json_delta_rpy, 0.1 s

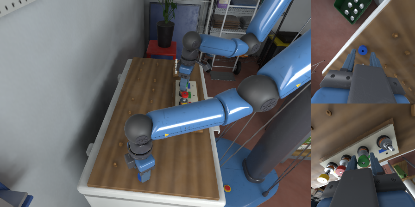R 457 -35 113, 0 0 -100, -30 -95 0, 41. L 601 401 69, 0 1 -100, 56 -83 0, 45. Base. Camera 541 684 654, 5 -72 -69, -100 -10 2

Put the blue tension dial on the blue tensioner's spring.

{"right": {"position": {"x": 0.0, "y": 0.0, "z": -0.5}, "rotation": {"roll": 0.0, "pitch": 0.0, "yaw": 11.2}}}
